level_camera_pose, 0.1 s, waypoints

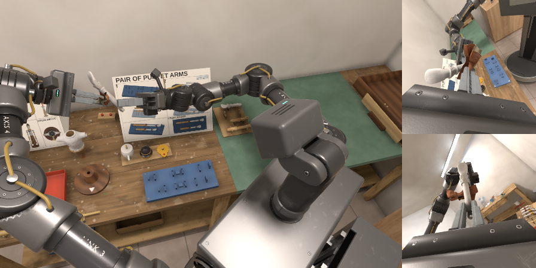R -207 590 550, -81 -34 -48, -58 57 58, 14. L -256 559 531, 81 50 30, -12 64 -76, 2. Base. Camera 1047, 4 80 60, 100 -5 0
R448647388419466452442557558014 L436640383581550530488564424002 B500500500

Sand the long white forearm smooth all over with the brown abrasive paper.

R449647388419466452442557558000 L436639383581545537495568427000
